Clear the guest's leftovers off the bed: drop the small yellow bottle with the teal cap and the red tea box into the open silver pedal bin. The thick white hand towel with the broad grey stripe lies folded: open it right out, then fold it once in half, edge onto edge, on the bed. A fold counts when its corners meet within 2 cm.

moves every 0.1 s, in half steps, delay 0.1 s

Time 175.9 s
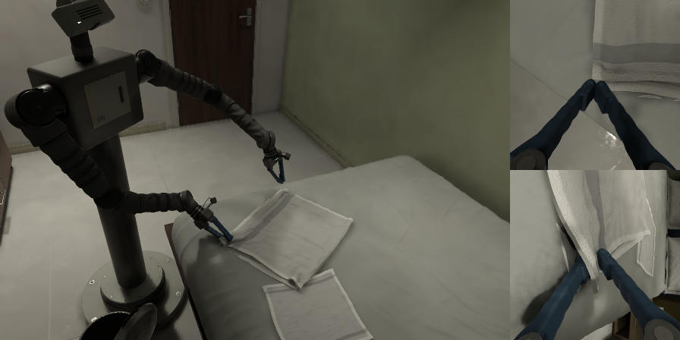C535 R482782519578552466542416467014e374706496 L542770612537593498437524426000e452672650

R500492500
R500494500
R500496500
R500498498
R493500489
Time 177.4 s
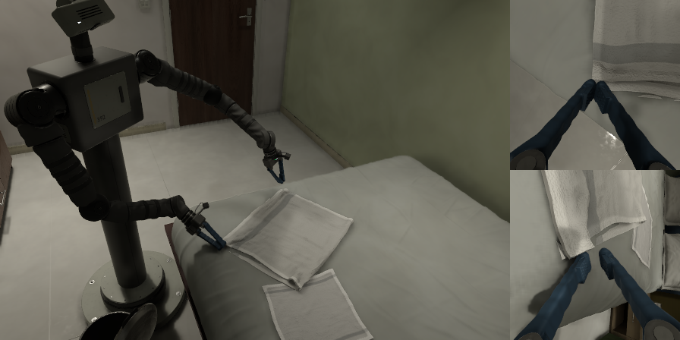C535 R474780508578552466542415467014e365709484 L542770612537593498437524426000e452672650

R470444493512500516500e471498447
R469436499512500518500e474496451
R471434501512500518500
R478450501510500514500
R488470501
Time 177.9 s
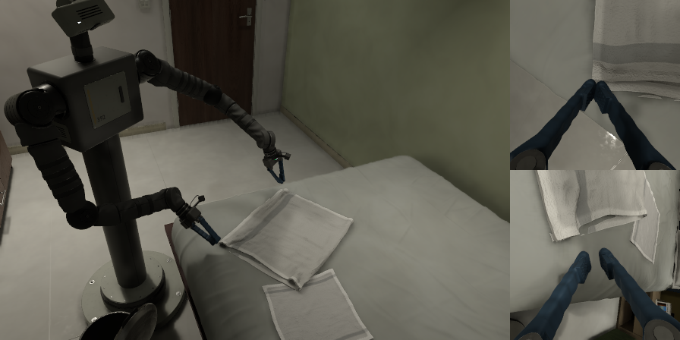C535 R468770507572562470550423461014e359709474 L542770612537593498437524426000e452672650

R494488501503500503500
hold
hold
hold
R486492485500500500536 L503502497492478500540
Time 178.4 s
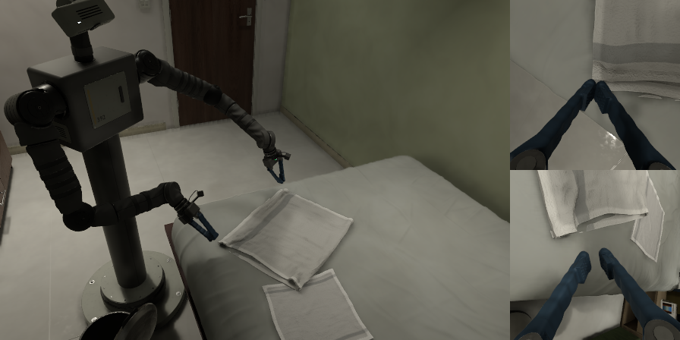C535 R466766507570566472553426459014e357709472 L542770612537593498437524426000e452672650

R473484472 L507504496484458500540
R461476458 L511504495478440501540
R456472455 L514506497474432502540
R454472453 L514504497474428502537
R454472453 L511506495473428500500
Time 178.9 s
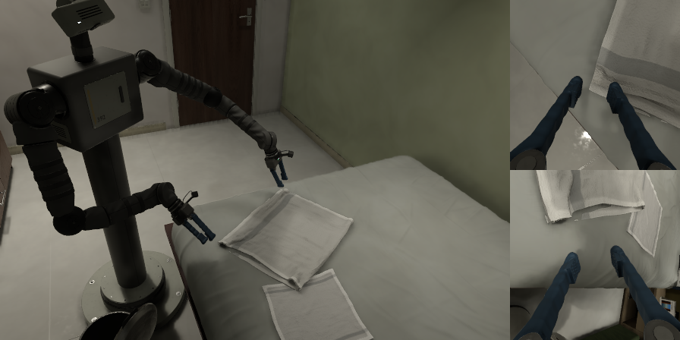C535 R460762501570566472553426459050e352709467 L543771611537593499463513408049e452674648

R457474457e458488452 L511506495473428500500
R462476462e465488457 L514506497473430500500
R473484474 L513506495473430500500
L514504497473430500500
L513506495473428500500
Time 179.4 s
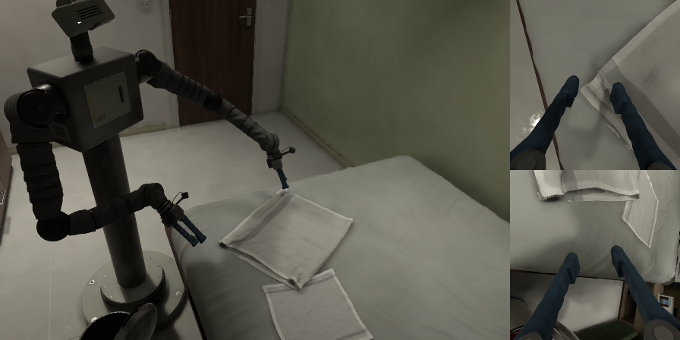C535 R453758493570566472553426459050e344707458 L546772610537593499511495401050e452677643

L514506497474428502500
L513506495474428502500
L511506495474430502500
L511508495475432500500
L511512495477436499500
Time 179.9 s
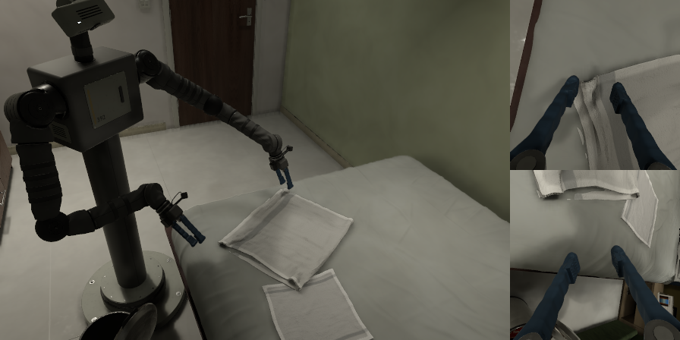C535 R452757493570566472553426459050e343706457 L549773609536593500560477423050e453680637

L508522498484454500500
L505534497
L502544500
L501546498
L500534502
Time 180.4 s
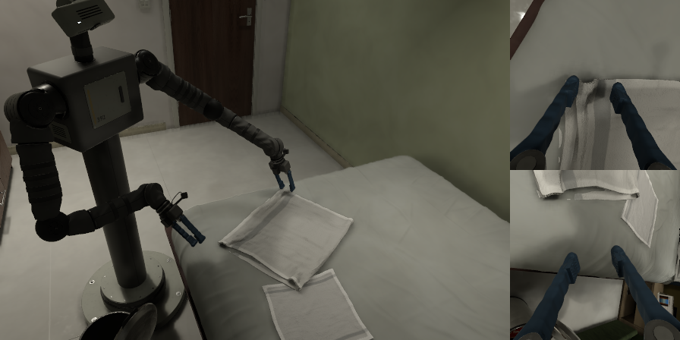C535 R452757493570566472553426459050e343706457 L550779609535594501574472439050e454682632

L499520502
L498508509
L498506511
L497506515
L496502517
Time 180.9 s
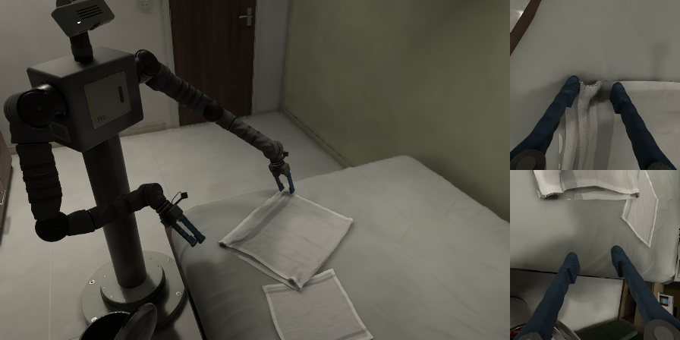C535 R452757493570566472553426459050e343706457 L550781609535594500574472439049e454683629

L496482517e496490534
L497460513e495482548
L499436504
L498428500500500500500
L500426500
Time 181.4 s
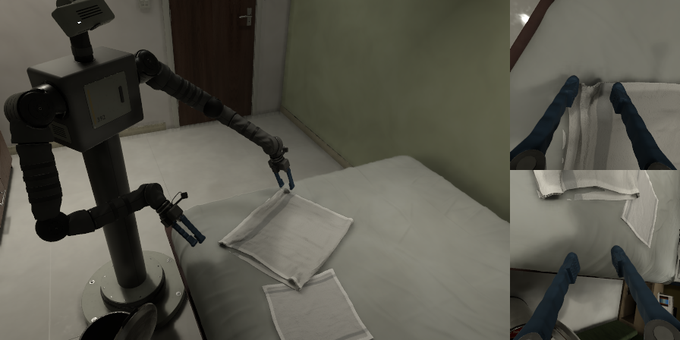C535 R452757493570566472553426459050e343706457 L549775611536593501574472439050e454681635

L500432500
L500452500
hold
L500490500
hold
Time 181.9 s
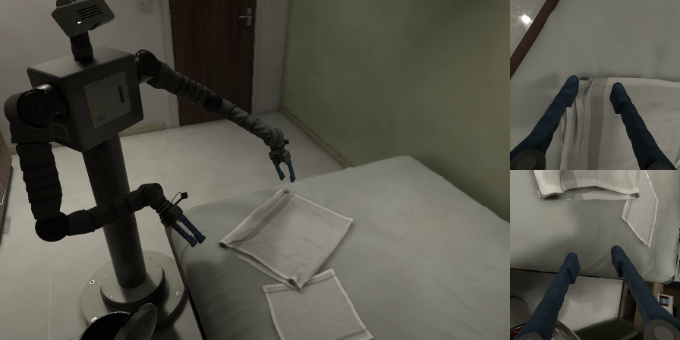C535 R452757493570566472553426459050e343706457 L549765611536593501574472439050e453677642

L500498500
hold
R498496499500500500540 L498496500500500500540
R482474492500500500540 L493480512500500500540
R464450486500500500540 L485458524500500500540
R446428480500500498540 L480438536500500500540
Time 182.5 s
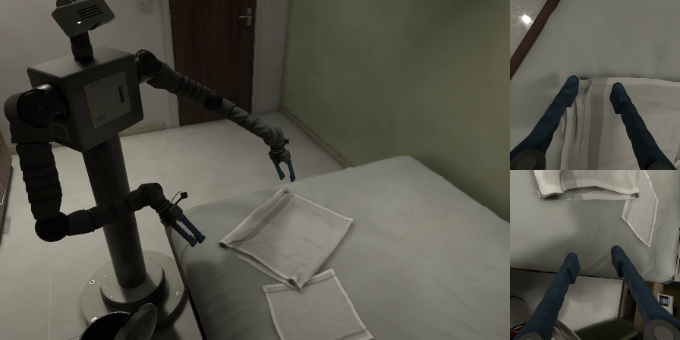C535 R452757493570566472553426459051e343706457 L549764612536593501574472439050e453677643

R437416478500500498539 L475426541500500500540
R439420477e451484466 L473420543500500500526
R446428480 L473420543
R464452486 L474428539
L481440533
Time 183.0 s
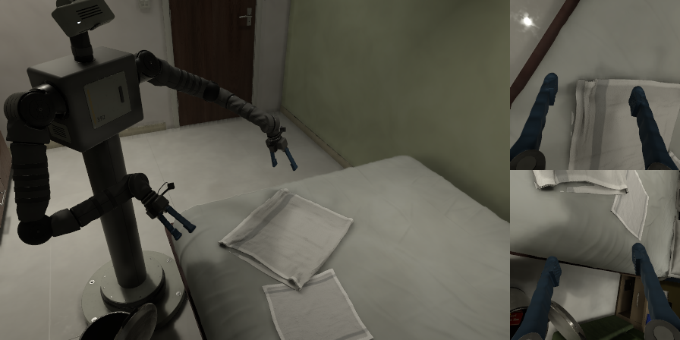C535 R441742489571565472553425459110e333704451 L544750619536593501574472439110e449669657

L487460522
hold
hold
hold
hold
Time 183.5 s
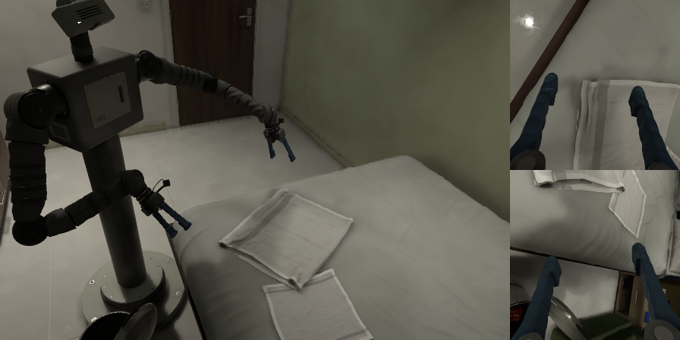C535 R438739488571565472553425459110e331703449 L542742624536593501574472439110e447663663

hold
hold
hold
hold
hold
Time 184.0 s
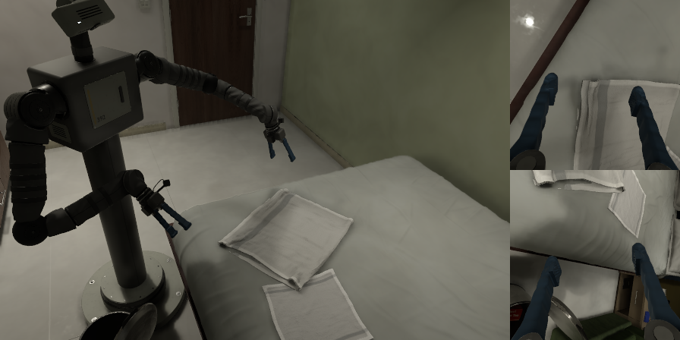C535 R438739488571565472553425459110e331703450 L542742624536593501574472439110e447663663

hold
hold
hold
hold
hold
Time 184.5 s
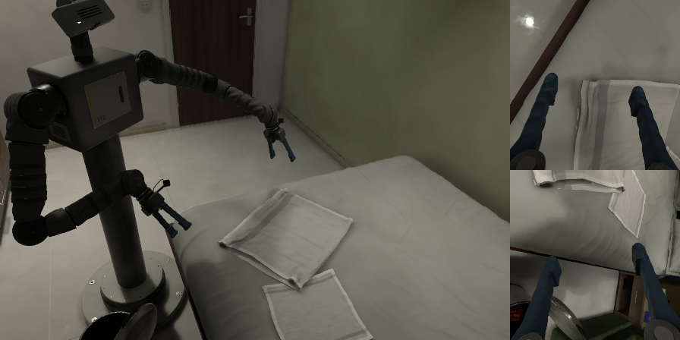C535 R438739488571565472553425459110e331703450 L542742624536593501574472439110e447663663

done
